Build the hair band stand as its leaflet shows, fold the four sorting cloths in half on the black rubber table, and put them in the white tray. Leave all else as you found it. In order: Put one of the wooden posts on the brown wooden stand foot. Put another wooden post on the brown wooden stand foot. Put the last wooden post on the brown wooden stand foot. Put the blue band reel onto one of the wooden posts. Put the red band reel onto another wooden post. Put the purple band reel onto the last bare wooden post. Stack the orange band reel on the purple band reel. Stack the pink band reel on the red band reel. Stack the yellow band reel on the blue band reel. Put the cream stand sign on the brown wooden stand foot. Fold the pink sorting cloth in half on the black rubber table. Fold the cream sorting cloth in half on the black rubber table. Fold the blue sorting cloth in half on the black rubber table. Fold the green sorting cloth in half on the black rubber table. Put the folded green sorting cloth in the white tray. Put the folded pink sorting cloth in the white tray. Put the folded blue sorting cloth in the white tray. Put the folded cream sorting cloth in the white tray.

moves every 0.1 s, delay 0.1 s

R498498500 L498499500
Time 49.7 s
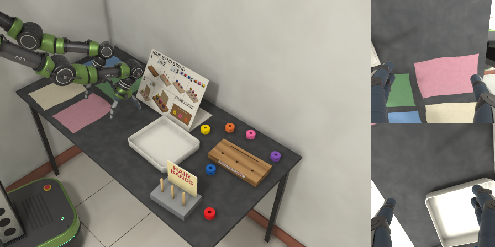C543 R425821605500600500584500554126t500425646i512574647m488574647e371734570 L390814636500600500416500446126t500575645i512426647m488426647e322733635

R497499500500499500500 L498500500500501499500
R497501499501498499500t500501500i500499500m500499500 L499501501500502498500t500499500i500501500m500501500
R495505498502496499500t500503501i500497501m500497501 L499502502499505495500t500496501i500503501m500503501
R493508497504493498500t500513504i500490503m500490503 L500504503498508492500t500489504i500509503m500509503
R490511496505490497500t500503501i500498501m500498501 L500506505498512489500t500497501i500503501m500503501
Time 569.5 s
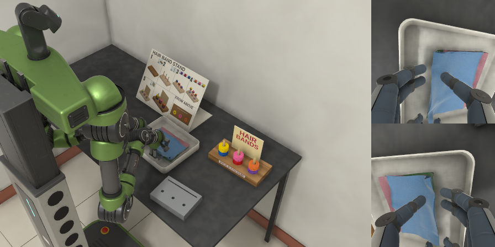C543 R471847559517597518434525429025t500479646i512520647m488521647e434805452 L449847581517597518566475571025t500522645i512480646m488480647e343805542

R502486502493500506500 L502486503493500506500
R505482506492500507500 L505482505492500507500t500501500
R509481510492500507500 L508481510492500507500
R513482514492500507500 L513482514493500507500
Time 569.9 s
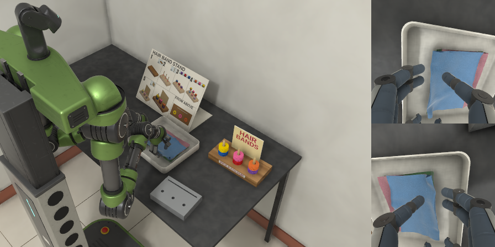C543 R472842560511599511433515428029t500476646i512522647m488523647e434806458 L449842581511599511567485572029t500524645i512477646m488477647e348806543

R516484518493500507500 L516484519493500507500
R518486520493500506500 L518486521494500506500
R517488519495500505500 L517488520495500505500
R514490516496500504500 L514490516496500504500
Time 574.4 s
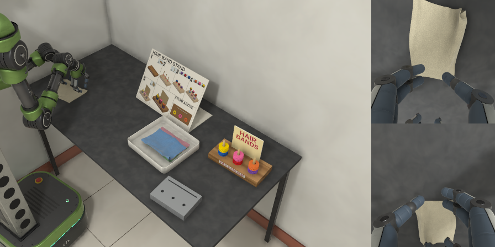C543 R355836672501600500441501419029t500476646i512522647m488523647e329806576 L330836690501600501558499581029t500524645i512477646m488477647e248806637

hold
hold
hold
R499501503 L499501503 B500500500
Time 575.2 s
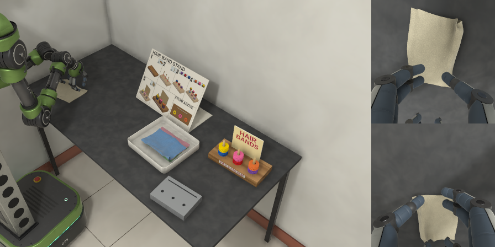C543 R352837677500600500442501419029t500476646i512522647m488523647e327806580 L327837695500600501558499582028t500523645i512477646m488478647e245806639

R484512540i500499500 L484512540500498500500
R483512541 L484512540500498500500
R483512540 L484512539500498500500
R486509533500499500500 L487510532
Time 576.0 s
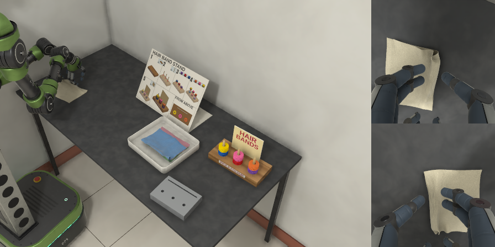C543 R344844697500600500442500418028t500477646i512522647m488522647e327802598 L320843715500600500555500583028t500523645i512478646m488478647e247805644

hold
hold
R501503500 L501503500
R502507500501500500500t500499500i500501500m500501500 L502507501t500502500i500498500m500498500
R505514501502501499500 L505514502501500500500
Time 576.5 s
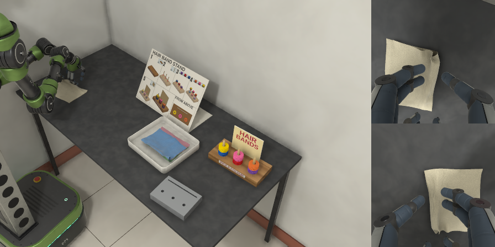C543 R344844698500600500442500418028t500477646i512522647m488522647e327802598 L320844715500600500555500583028t500523645i512478646m488478647e247805644

R507520502503501499500t500498500i500502500 L507519503502500499500t500503500i500497500m500497500
R508523502m500501500 L508522503503501499500
R507522502503500499500 L507521503503501498500
R505519501 L505519502
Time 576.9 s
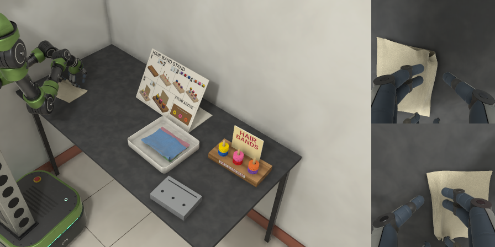C543 R346849698501600502442502419030t500476646i512523647m488523647e327802597 L322849716501600502556498583033t500526645i512476646m488476647e247805644

R503516500 L503517501
R501513500 L502514500
R501511500 L501512500500500500500
R500508500 L500508500
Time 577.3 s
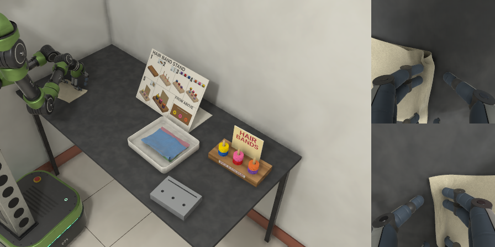C543 R347855699502600504442504419031t500475646i512523647m488523647e327802597 L323855717502600503556496583034t500526645i512475646m488475647e247805644

R500506499 L500505499
R500503499 L499503499
hold
hold
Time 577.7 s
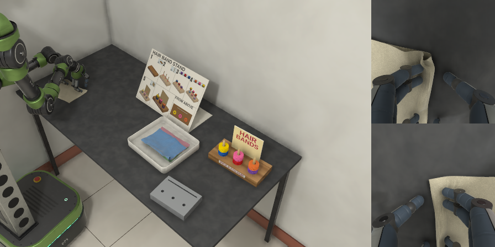C543 R348857699502600504442504419031t500475646i512523646m488523647e327802597 L323857717502600503556496583034t500526645i512475646m488475646e247805644

hold
R499501499 L499500499
R499501498 L499500498i500499501m500499501
R498501497 L498500497
L497500496i500498501m500498501
R498501496m500501500 L497501496
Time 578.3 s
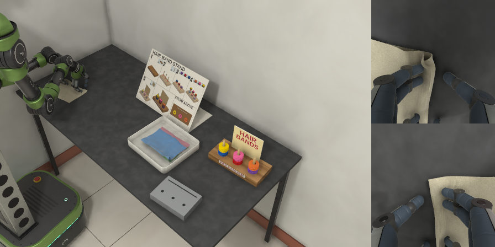C543 R347857699502600504442504419030t500475646i512523646m488523646e327802597 L323857717502600503556496583033t500526645i512476646m488476647e247805644

Ri500502501 L497501496
R498501496m500502500 L497501496
R498500496i500503501 L497501495i500497500m500497500
R497501496m500502501 L496501495
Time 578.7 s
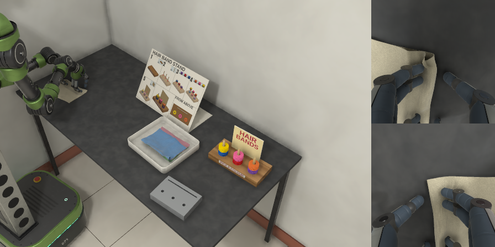C543 R347857698502600504442504419030t500475646i512522646m488523646e327802596 L322857716502600503556496583033t500526645i512476647m488476647e246805643

R497501496i500504501m500502501 L496501495
R497501496m500502501 L497500495i500497501m500497501
L497500496i500496501m500497501
R498501496i500505502m500503501 L497500496
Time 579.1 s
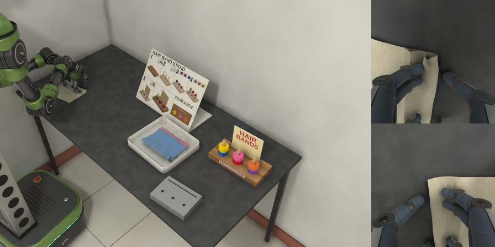C543 R346857698502600504442504419030t500475646i512522646m488523646e327803595 L321857715502600503556496583034t500526645i512475646m488475646e245805642

R498501496 L497501496m500497501
R498501496 L497501496
R497501496 L497501495
R497501496 L497501495i500498501
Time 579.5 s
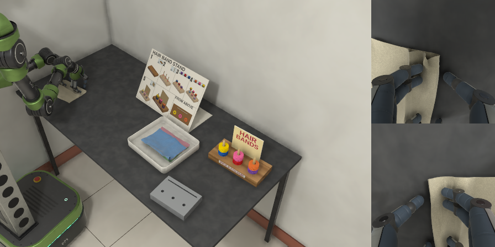C543 R346857697502600504442504419030t500475646i512522647m488523647e327803595 L321857714502600503556496583034t500526645i512474646m488475647e245806642

R497501496i500506502 L497501495
R497501496i500506501 L497501495
R498501496 L497501496
hold
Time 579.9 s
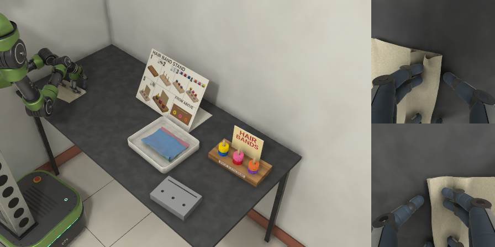C543 R345857696502600504442504419031t500475646i512523647m488524647e327803594 L320857713502600503556496583034t500526645i512475647m488475647e244806641

L498501497
hold
R499501498
hold
hold
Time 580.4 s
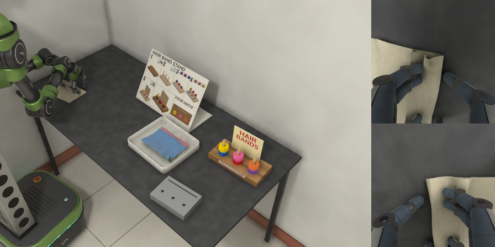C543 R345857696502600504442504419032t500475646i512524647m488524647e326803593 L320857713502600503556496583034t500526645i512475647m488475647e243806640

R499501498497500501500t500501500i500503501m500501500 L500501499498500501500t500498500i500501500m500501500
R498501498495500502500i500502501m500501500 L500501499496500503500t500494498i500505499m500505499
R498501497492500505500t500505498i500497499m500496499 L501500500493500505500t500498500i500502500m500502500
R497501497490500506500t500502500i500497500m500498500 L501500502491501506500t500492498i500506499m500506499
R498500497490500507500t500505499i500496499m500496499 L502500502490501506500t500500501i500501500m500501500
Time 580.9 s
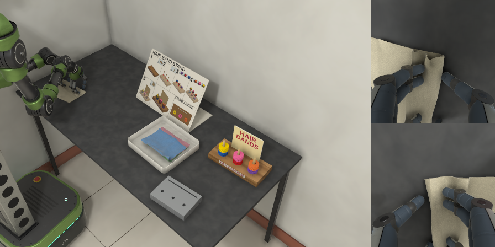C543 R345857696500600500442499419030t500477645i512524647m488523646e327803596 L320857713499600500556501583028t500523644i512478646m488477646e245805642

R498499498492500506500t500499500i500501500m500501500 L501499501491501505500t500492498i500506498m500506498
R498500498494500504500t500499500i500500501m500500501 Lt500500501i500501500m500501500
Rt500498501i500501501m500501501 L500499499497500502500t500497499i500504499m500504499
Lt500497499i500503500m500503500
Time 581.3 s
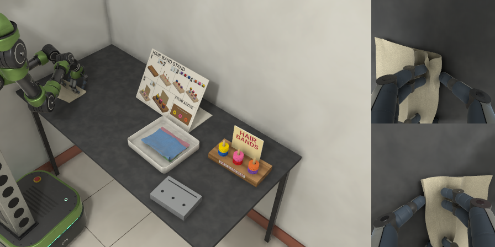C543 R344857695493599490442488419027t500478645i512522646m488521646e328801600 L320857713494599490556512582019t500518644i512482645m488482645e249804646

Lt500498500i500502500m500502500
Lt500500501
Lm500499501
hold
Lt500501501i500499501
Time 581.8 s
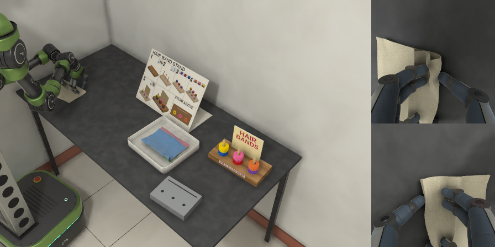C543 R344857695493599489442487420028t500477645i512522647m488522647e328801601 L320857713493599489556513582017t500517645i512483646m488482646e250804647

L499500500
hold
Rt500500501 L499501501
Li500501500
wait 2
R498503498500499500500t500501500i500498500m500499500 L499501499
Rt500503500i500496500m500496500 L498501498501500500500
R498503497t500506498i500495498m500495498 Lt500503501i500499501
R497503497500500500500t500512496i500492497m500492497 Lt500502501m500499501
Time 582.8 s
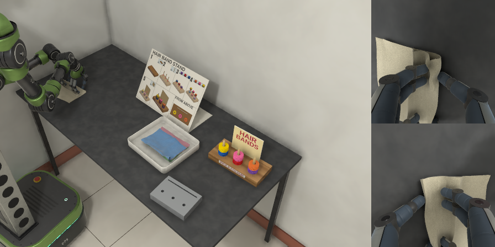C543 R344857695493599490442488419026t500478646i512521647m488521647e328801601 L320857713493599489556513582016t500516645i512483646m488482646e250804647

R497503496501500499500t500517494i500488496m500488496 L498501498501500500500t500497499i500503499m500502499
Rt500514495 L498501498t500491497i500508497m500507498
R499499498t500510496i500491498m500491498 L498501497501500499500t500485494i500513495m500512496
R499499498t500509497i500492498m500492498 L498500497t500484493i500513495m500513495
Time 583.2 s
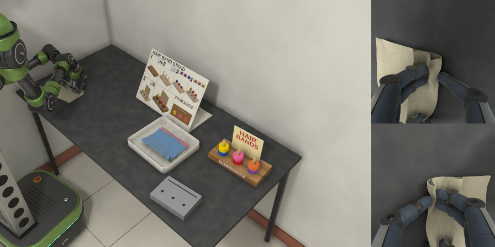C543 R343858694494599490443488419000t500493641i512510644m488510643e328801599 L320857713493599491556512582012t500514644i512485646m488484646e249804646

R499499498501500499500i500493498m500493498 L498500498501500499500m500510497
R499500497t500508497i500493498m500493498 L499500498t500492496i500508497m500509497
Ri500492497m500492497 L499500498501500499500t500492497
R498501497501500500500t500509496 L499500498
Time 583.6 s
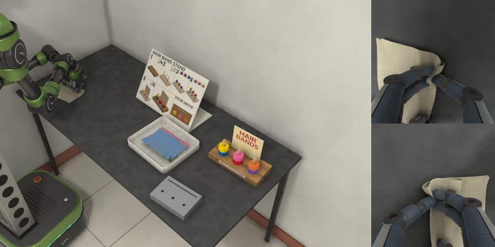C543 R343857694495599491442490419000t500495641i512508644m488507644e327802599 L319858713494599491556510582000t500505640i512492643m488491644e248805645

R498501497501500500500i500492497 L498500498501500499500
R498501497501500499500 Lt500491496i500508497m500509497
R499501497501500499500 L498500498502500500500i500509497
R499501497501500499500m500492497
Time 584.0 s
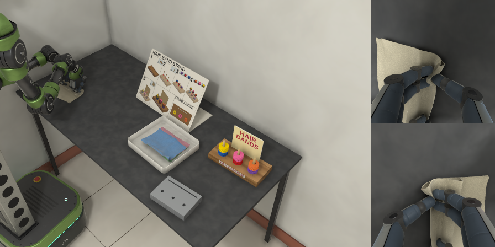C543 R343857694495600492442491419000t500495641i512507644m488507644e327802598 L319858712495600492557509582000t500504641i512492644m488491644e247805644

hold
Ri500491497
Lt500490496
Rt500510496 Lm500509496
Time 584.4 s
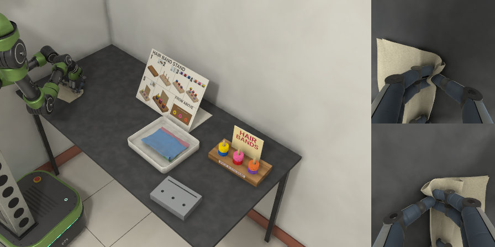C543 R343857693496600493442492419000t500495641i512507644m488506644e327802597 L319858712495600494557508582000t500504642i512492644m488491644e247805644

Li500509496
Lt500490495i500510496m500510496
Ri500491496m500491496 L499500499500500499500
R499500498t500511495 L499499499
R499498498 L499497499
R499494498501501500500 L499493499501500499500
R499490497i500490496 L499489499
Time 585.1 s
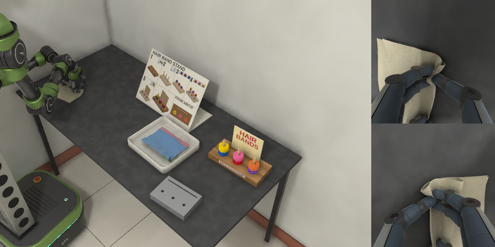C543 R343857693496600493442492419000t500495642i512507645m488506644e327802597 L319857712496600493557508582000t500504642i512492645m488491645e247805644

R499485497502501499500 L499484498501501499500
R499483497 L499482498501501499500
R499481497501501499500 L498480497501501499500
R499480497501501499500 L498479497501501499500
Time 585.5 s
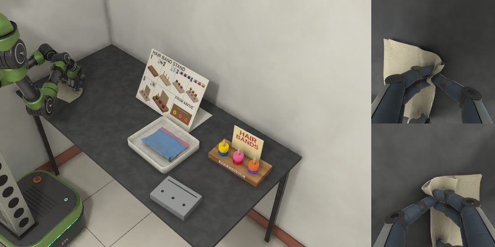C543 R342853693496600495441494419000t500495642i512507645m488506644e327803595 L319853712497600495557506582000t500504642i512492645m488491645e246805643

R499477496 L498478496
R499476495 L498476495
R498473494 L497473494
R498470493 L496470493
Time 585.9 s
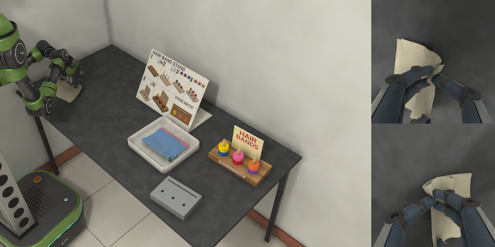C543 R342846692497600496441495420000t500495642i512507645m488506644e326803595 L318846710497600495558505581000t500504642i512492645m488491645e245805643

R497468493 L496468492500499500500
R497467492500499500500 L496468491
R497467492 L496467491
R498467492 L497467491
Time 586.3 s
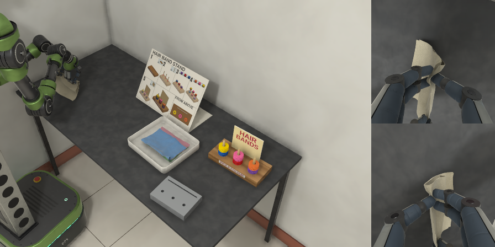C543 R341836690497600496441495419000t500495642i512507645m488506644e326803595 L317836708498600496557505582000t500504642i512492645m488492645e246805642

R499468490 L498468489
R500469488 L499469487
R502471484 L501471483
R504473480 L504472480
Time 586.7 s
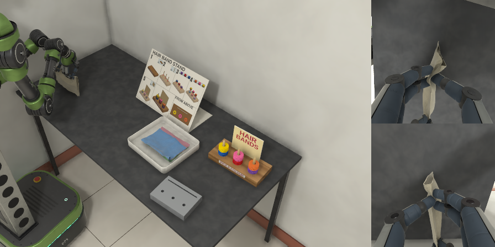C543 R341826687497600496441495419000t500495642i512507645m488506644e326803595 L316827705498600496557505582000t500504642i512492645m488492645e247805643

R507475476 L506474477
R508476475 L508475475
R508476474 L508475474
R508476473 L508475473500501500500
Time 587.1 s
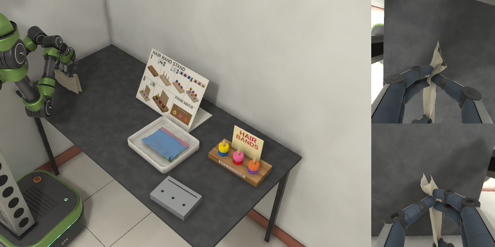C543 R343819680497600496441495419000t500495642i512507645m488506644e327803593 L318819698498600496557505582000t500504642i512492645m488492645e248805643

R509476473 L508475473
R509477474 L508476474
R507481479 L507481478
R505486484 L505486484
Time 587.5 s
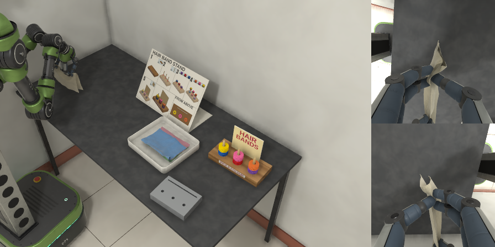C543 R346811672497600496441495419000t500495642i512507645m488506644e327804590 L321811690498600496558505581000t500504642i512492645m488492645e251804643

L503491490
R501496495
hold
L499499499
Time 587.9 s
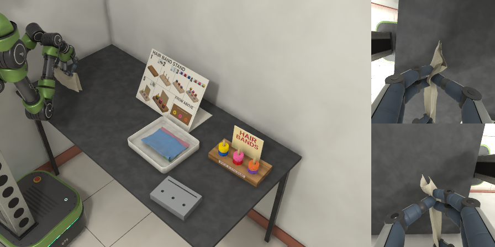C543 R347809669497600496441495419000t500495642i512507645m488506644e327804589 L322808687497600496558505581000t500504642i512492645m488492645e253804643

R499499499
hold
hold
hold
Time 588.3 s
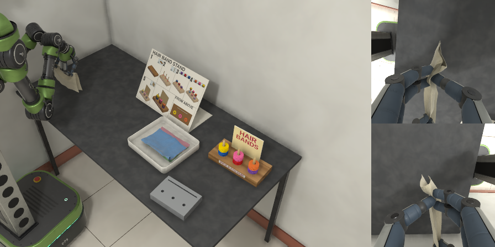C543 R347809669497600496441495419000t500495642i512507645m488506644e328804589 L322808687497600496558505581000t500504642i512492645m488492645e253804643

hold
hold
hold
hold
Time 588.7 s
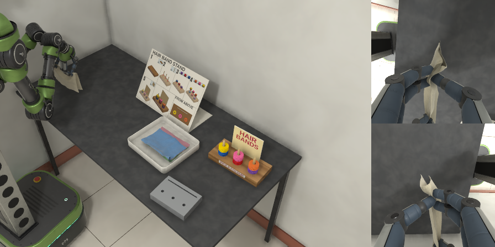C543 R347809669497600496441495419000t500495642i512507645m488506644e327804589 L322808687497600496558505581000t500504642i512492645m488492645e253804643

hold
hold
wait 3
B500495499
B500488499
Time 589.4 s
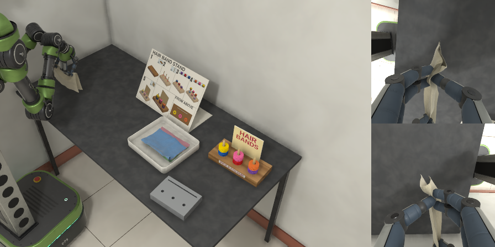C543 R347809669497600496441495419000t500495642i512507645m488506644e328804589 L322808687497600496558505581000t500504642i512492645m488492645e253804643

B500479498
B500472497
B500465496
B500458495
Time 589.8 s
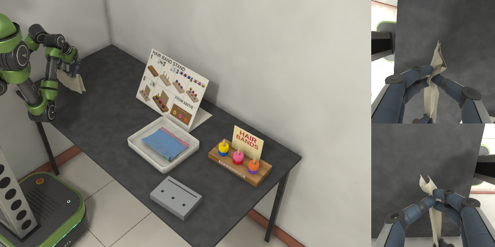C543 R353809665497600496441495420000t500495642i512507645m488506644e334804584 L329808683498600495559505581000t500504642i512492645m488492645e260804638

B500452494
B500447494
B500443494
B500438493
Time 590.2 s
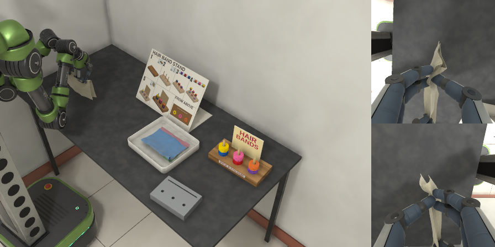C543 R371809651497600496439495421000t500495642i512507645m488506644e350804572 L347808670498600495560505580000t500504642i512492645m488492645e277804627

B500435492
B500432492
B500430492
B500428492
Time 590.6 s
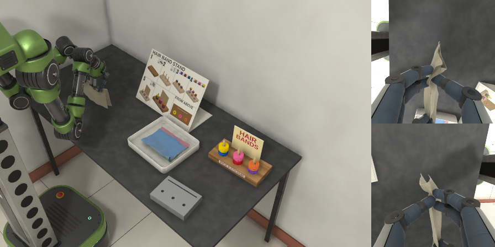C543 R395809633497600496438495422000t500495642i512507645m488506644e372804554 L371808652497600496562505579000t500504642i512492645m488492645e300804611

B500428491
B500428491
B500429492
B500431493
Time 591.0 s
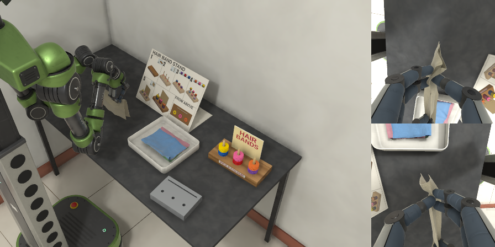C543 R421809611497600496436495424000t500495642i512507645m488506644e396804533 L398808631497600496564505577000t500504642i512492645m488492645e326804592

B500435493
B500438492
B500442493
B500447494
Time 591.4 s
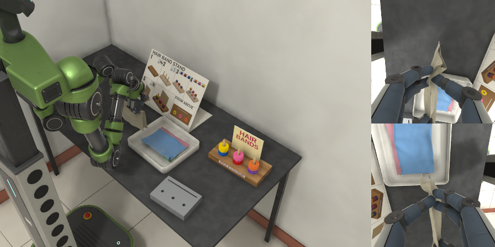C543 R445809591496600496434495425000t500495642i512507645m488506644e418804514 L422808611497600496565505576000t500504642i512492645m488492645e349804574

B500453495
B500459495
B500465496
B500472497
